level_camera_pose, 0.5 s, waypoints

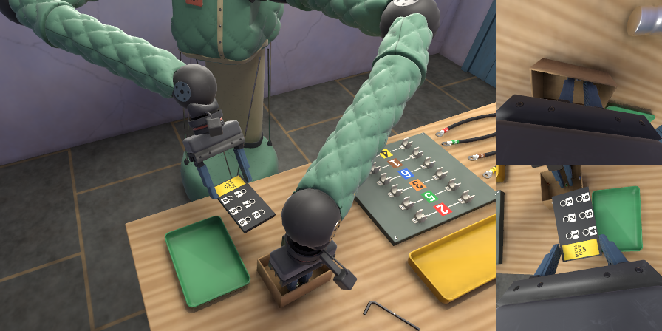R -36 555 494, 33 82 -47, -83 0 -56, 72. L 96 651 326, 0 100 0, -88 0 -48, 18. Camera 671, 0 71 70, 100 0 0
R491639374533582453417500444072 L524663331500600500412500452018

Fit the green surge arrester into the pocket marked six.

R491639374533582453417500444062 L524663332500600500412500452000
